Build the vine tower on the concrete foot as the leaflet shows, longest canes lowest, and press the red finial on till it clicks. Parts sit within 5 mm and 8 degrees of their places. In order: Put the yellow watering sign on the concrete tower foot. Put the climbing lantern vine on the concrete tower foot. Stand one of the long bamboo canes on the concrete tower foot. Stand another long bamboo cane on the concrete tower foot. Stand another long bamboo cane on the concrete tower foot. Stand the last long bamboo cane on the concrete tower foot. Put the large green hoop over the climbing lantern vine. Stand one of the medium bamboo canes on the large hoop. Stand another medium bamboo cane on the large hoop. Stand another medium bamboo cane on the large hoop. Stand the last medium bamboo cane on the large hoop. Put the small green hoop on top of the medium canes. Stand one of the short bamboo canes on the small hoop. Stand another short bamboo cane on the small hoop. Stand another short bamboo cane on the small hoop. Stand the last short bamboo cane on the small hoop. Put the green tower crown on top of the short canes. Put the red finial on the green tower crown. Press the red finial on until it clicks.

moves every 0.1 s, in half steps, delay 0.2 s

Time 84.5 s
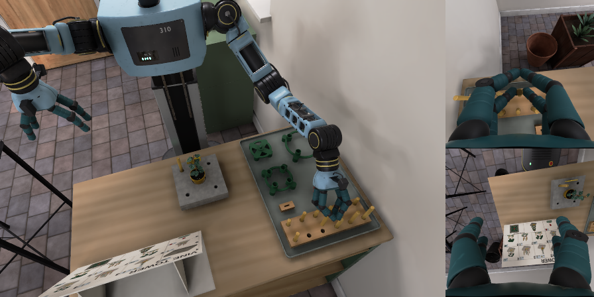C554 R391626362500600500599500517112t519434631i519566631m481566631r481434631e335597408 L567691329511571430401500485000t518507630i519494630m481488632r481512631e531667436

L422470526501550502500
L420478527501550502500
L418484527501550502500
L414490528501550502500
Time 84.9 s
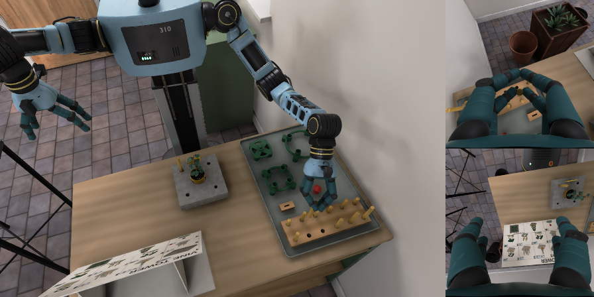C554 R391626362500600500599500517112t519434631i519566631m481566631r481434631e335597407 L555684333491571430401501513000t518507630i519494630m481488632r481512631e534668440

L414494526499550502500
L414498526499550502500
L414502526501550502500
L414504526501550502500
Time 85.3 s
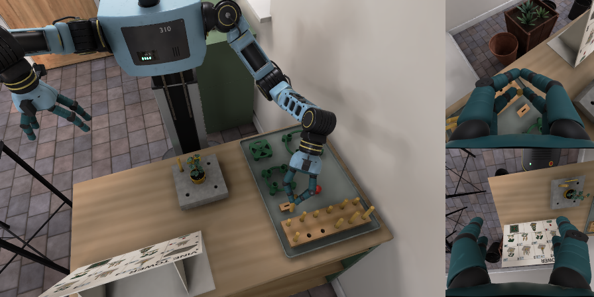C554 R391626362500600500599500517112t519434631i519566631m481566631r481434631e335597407 L540682337472571435409501541000t518507630i519494630m481488632r481512631e534669442

L414506526501550502500
L416508528501548502500
L416508528500548500500
L414510526500548500500
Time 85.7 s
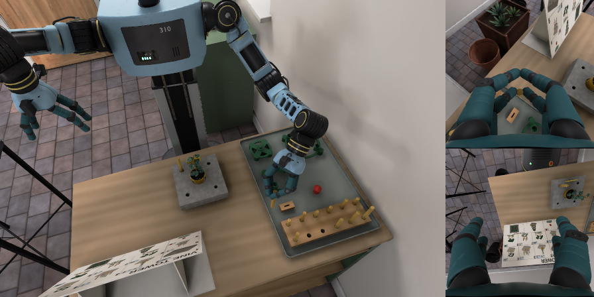C554 R391626362500600500599500517112t519434631i519566631m481566631r481434631e335597407 L525683342454571446424500565000t518507630i519494630m481488632r481512631e533670442

L414510526501550502500
L414512526501550502500
L416512526501550502500
L415512524500548500500
